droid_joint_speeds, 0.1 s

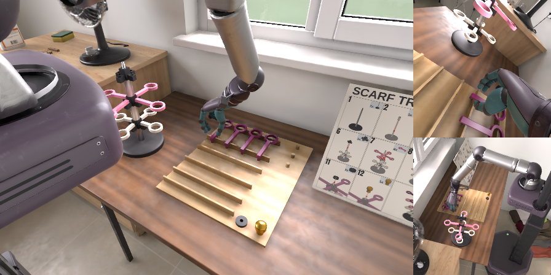R joints -5 87 1 62 -131 -50 45, 547 157 61, -3 -1 -100, -21 98 -1, 29, tips 15 25 124, 24 69 125, 6 69 125, -10 40 66, -22 39 59. Torso joints 892. Base. Camera 51 -325 563, 55 57 -61, 70 -71 -3

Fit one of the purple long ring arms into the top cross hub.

[-0.01, 0.12, -0.01, -0.12, 0.02, 0.00, -0.01, 0.69, 0.000, 0.000, 0.000, 0.000, 0.000, 0.000, 0.000, 0.000, 0.000, 0.000, 0.000, 0.000, 0.000, 0.000, 0.000, 0.000, 0.000, 0.000, 0.00]
